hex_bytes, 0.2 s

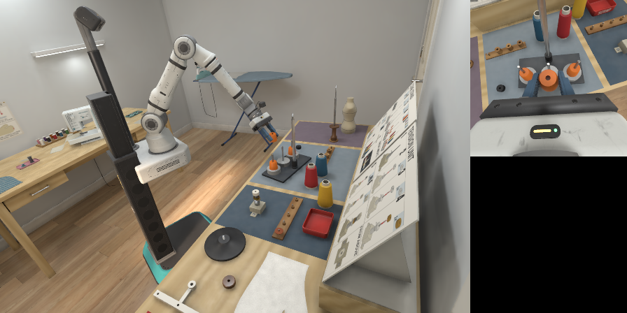R 108 539 1125, 51 71 -49, -70 0 -72, 37. Base. Camera 1493, -7 48 87, 99 15 0

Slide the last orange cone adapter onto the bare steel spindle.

8937F38BD800800800FFF800800800
